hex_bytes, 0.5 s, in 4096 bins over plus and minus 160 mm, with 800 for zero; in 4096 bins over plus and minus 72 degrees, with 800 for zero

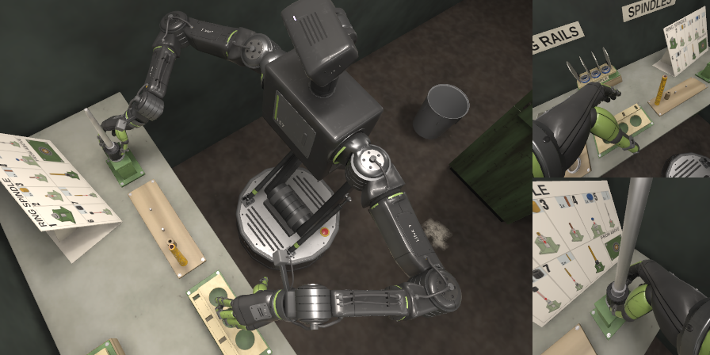R -434 1069 567, -22 87 -44, -91 -2 42, 39, tips 15 18 124, 24 72 125, 6 71 125, -10 42 56, -22 42 51. L -14 915 113, -19 90 39, 90 0 44, 96, tips 15 12 123, 21 -106 124, 4 -106 125, -13 -107 122, -28 -104 102. Base. Camera 2005, 4 91 41, 100 -5 0

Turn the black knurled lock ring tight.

8147DB7F969C7F7A7ABB67EF72183281388281480487D8128008008008008008007F67FC800800800800000800800800800800800800800800800800800800800800800800800
